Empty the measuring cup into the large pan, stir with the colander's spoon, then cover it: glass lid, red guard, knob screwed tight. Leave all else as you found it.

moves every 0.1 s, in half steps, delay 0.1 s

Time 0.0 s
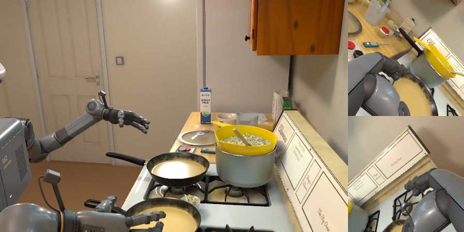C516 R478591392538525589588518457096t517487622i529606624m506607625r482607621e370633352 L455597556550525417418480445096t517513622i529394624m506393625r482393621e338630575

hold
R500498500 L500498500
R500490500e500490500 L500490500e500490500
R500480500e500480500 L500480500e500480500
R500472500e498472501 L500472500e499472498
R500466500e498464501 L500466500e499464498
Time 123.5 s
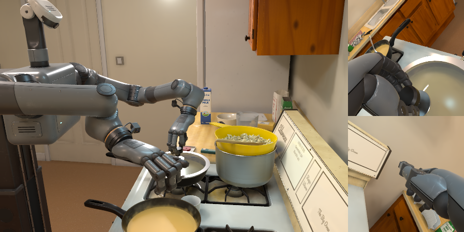C516 R492584399531591472568458440000t566595579i527581604m506585610r484579605e379527396 L500613527500600499551501586031t518477623i526429624m506430624r486457556e452576606

L500496500t502470490
hold
hold
hold
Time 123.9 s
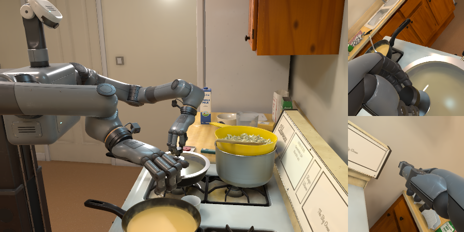C516 R492584399531591472568458440000t566595579i527581604m506585610r484579605e379527396 L500613527500600499551501586031t517477623i526429624m506430624r486457556e452576606

hold
hold
hold
hold
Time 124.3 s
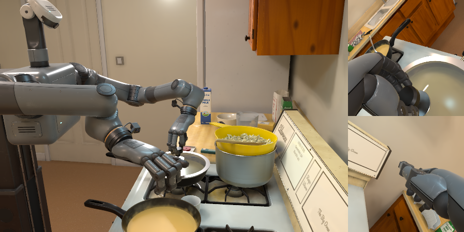C516 R492584399531591472568458440000t566595579i527581604m506585610r484579605e379527396 L500613527500600499551501586031t517477623i526429624m506430624r486457556e452576606

hold
hold
hold
hold
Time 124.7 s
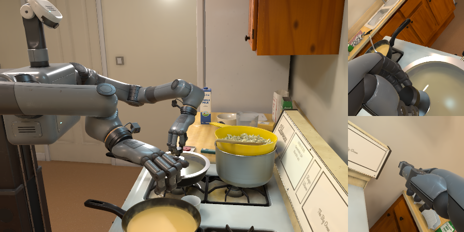C516 R492584399531591472568458440000t566595579i527581604m506585610r484579605e379527396 L500613527500600499551501586031t517477623i526429624m506430624r486457556e452576606

hold
hold
hold
hold
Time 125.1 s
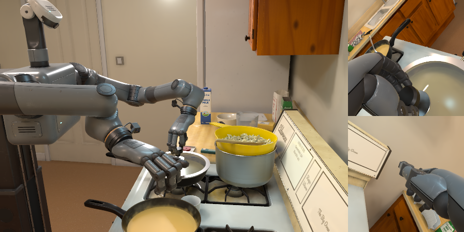C516 R492584399531591472568458440000t566595579i527581604m506585610r484579605e379527396 L500613527500600499551501586031t517477623i526429624m506430624r486457556e452576606

hold
hold
hold
hold
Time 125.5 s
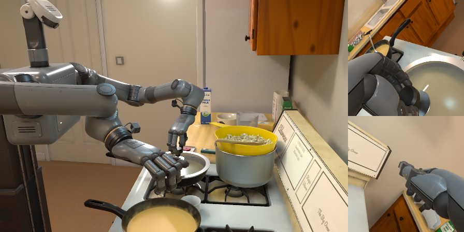C516 R492584399531591472568458440000t566595579i527581604m506585610r484579605e379527396 L500613527500600499551501586031t517477623i526429624m506430624r486457556e452576606

hold
hold
hold
hold
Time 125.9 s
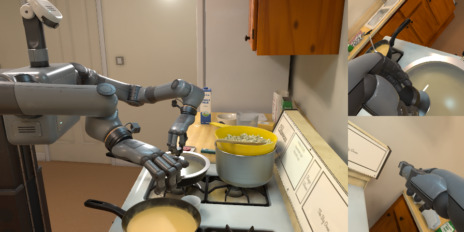C516 R492584399531591472568458440000t566595579i527581604m506585610r484579605e379527396 L500613527500600499551501586031t517477623i526429624m506430624r486457556e452576606

L498498501500476500500
L498498501500448500500t502473492i499514496m500512496
L498498504502424499500t503475493i499513497m500511497
L498498504500408500500t503477494m500510497
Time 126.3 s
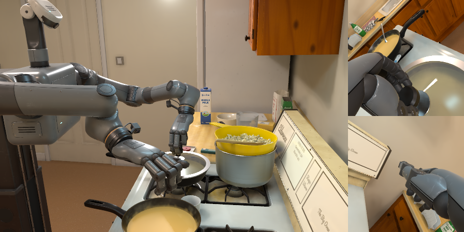C516 R492584399531591472568458440000t566595579i527581604m506585610r484579605e379527396 L500613527500600500526500597031t516477623i526429624m506429624r486457556e449577610

L497498503499402498500t503478494i499512497
L497498500499402498500t503478494
L496502498500402500500t503479494i499511497m500509497e464536510
L497504500500400500500
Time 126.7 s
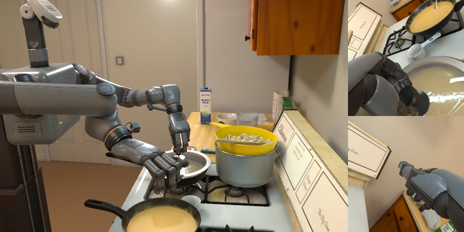C516 R492584399532591472568458440000t566595579i527581604m506585610r484579605e379527396 L500613528500600500454500589032t516477623i526429624m506429624r486457556e439581620

L499502498500400500500t503479495
L499502498500400500500
L499498498500400500500
L497502500502402499500
